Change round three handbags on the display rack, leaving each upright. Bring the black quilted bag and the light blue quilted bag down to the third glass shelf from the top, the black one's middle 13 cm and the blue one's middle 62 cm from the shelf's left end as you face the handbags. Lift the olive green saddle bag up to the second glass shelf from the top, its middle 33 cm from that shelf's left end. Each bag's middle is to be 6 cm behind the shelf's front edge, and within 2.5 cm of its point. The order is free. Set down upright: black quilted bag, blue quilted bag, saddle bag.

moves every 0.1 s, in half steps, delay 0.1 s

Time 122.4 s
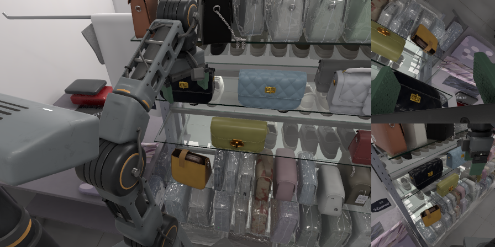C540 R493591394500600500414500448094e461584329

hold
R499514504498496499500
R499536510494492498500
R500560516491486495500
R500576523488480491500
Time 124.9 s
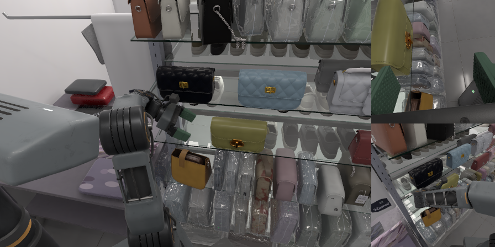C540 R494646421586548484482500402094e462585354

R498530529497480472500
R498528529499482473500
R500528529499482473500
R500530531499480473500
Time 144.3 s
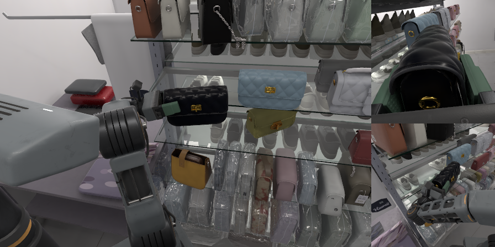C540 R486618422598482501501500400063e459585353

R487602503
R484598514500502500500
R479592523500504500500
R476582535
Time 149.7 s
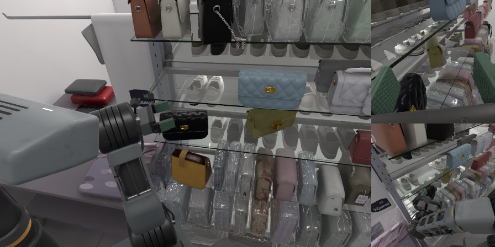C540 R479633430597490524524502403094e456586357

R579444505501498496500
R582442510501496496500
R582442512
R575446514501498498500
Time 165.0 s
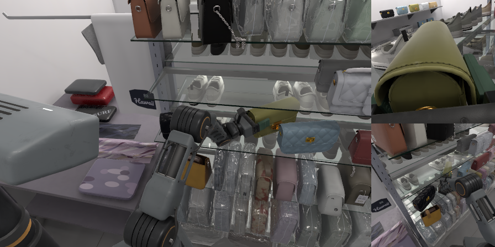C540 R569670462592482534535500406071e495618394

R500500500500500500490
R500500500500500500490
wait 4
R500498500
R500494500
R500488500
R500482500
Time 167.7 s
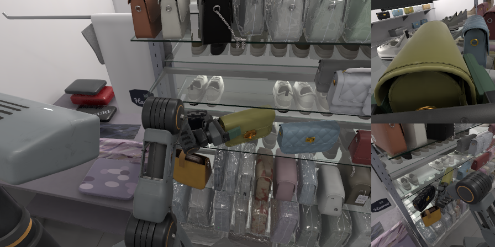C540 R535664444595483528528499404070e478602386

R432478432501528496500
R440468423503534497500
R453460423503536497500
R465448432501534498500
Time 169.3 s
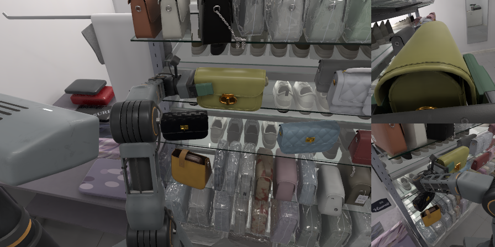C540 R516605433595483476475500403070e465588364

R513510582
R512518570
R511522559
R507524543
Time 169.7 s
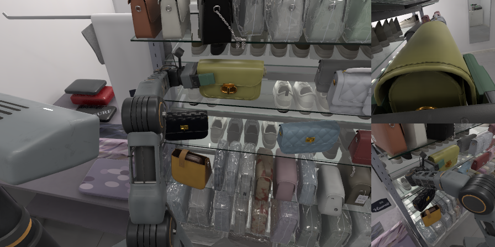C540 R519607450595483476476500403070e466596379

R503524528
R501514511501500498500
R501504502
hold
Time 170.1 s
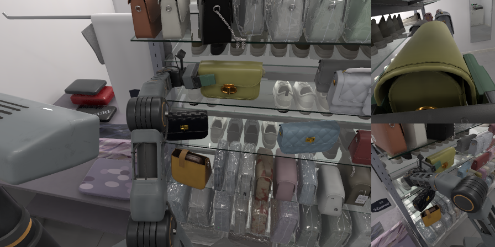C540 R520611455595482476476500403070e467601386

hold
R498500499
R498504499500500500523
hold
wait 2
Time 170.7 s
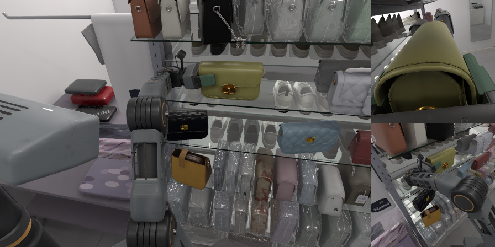C540 R520612455596483476476500403070e467601386

hold
hold
hold
hold
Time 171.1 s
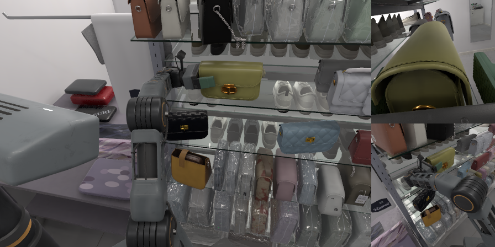C540 R519612455595483476476500403093e467601386

R484498506500496500500
R466496511499494502500
R456496515501492504500
R455496515501492504500
R455496513499492502500
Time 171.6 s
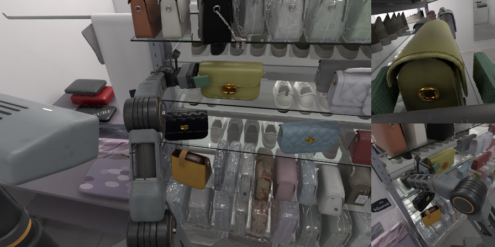C540 R513612457597484480480500402093e465601386

R453496512499492502500
R443496511501488504500
R432496506501484504500
R422494491501478504500
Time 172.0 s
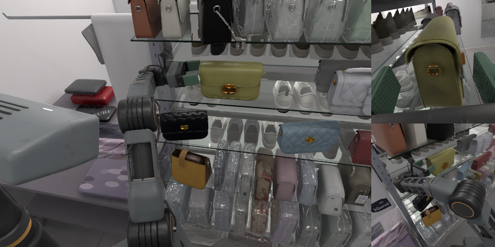C540 R503611460598487487487500401093e460600385

R419492472499472502500
R428488443500468500500
R446484423501466498500
R464482413501466496500
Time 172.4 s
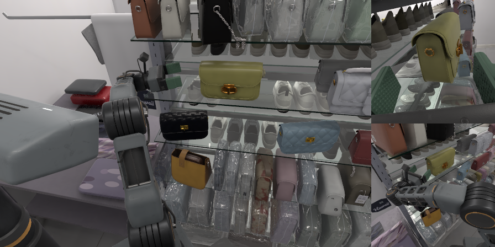C540 R486609454599488507507500400093e456592372

R477482411501468496500
R485482419501472496500
R490482431501478496500
R493484444501482496500
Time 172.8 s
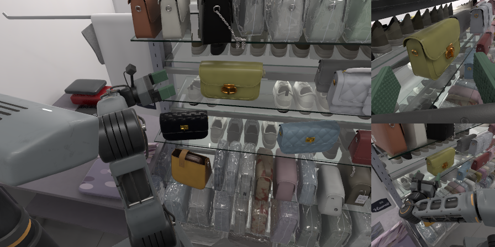C540 R479606436594485531531500405093e460584347

R496488455501486496500
R499494475
hold
R499500502
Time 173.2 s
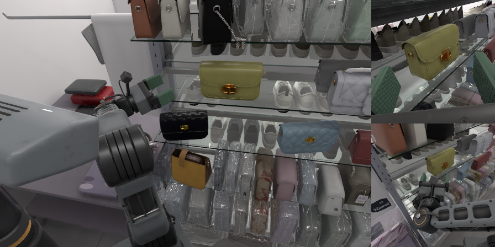C540 R478603426589482541541500409093e466583334

hold
hold
hold
hold
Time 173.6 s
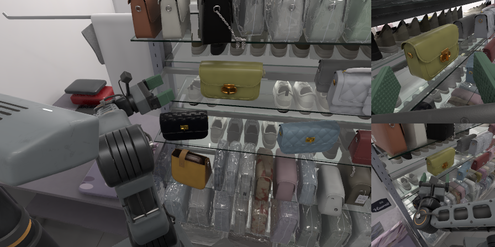C540 R478603426590482540541500409093e466583334

hold
hold
hold
hold
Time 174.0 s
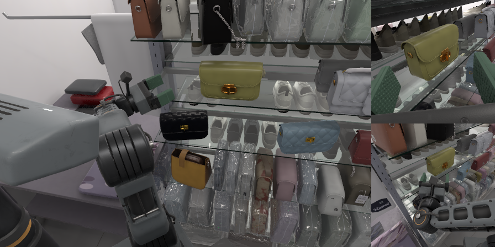C540 R478603426590482540541500409093e466583334

hold
hold
hold
hold
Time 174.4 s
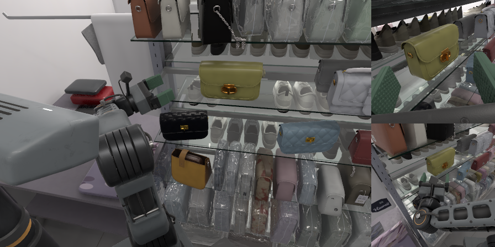C540 R478603426590482540541500409093e466583334

done
